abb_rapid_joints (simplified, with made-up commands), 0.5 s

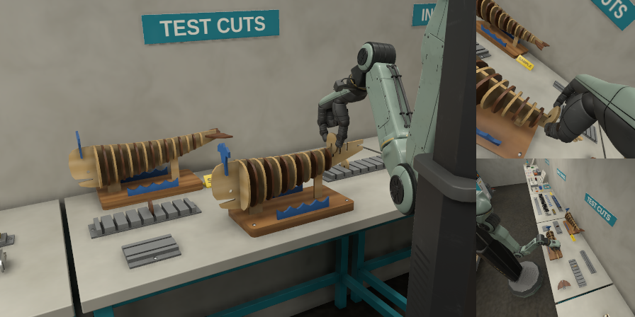R joints -5 8 130 14 -100 -14, 540 103 991, 4 2 -100, 90 43 5, 24, tips 20 26 148, 20 84 150, 8 54 76, -14 51 67. Torso joints 669. Base. Camera -574 341 1307, 95 2 -31, 1 -100 -5
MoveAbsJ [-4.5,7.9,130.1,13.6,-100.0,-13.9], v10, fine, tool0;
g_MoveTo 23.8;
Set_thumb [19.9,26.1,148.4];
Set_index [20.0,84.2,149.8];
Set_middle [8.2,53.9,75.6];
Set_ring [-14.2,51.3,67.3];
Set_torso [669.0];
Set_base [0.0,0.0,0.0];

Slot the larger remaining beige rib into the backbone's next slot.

MoveAbsJ [-4.6,5.9,128.5,13.4,-96.5,-14.7], v40, fine, tool0;
g_MoveTo 8.5;
Set_thumb [21.1,51.1,142.4];
Set_index [23.7,60.1,143.0];
Set_middle [8.2,53.6,76.0];
Set_ring [-14.3,51.3,67.3];
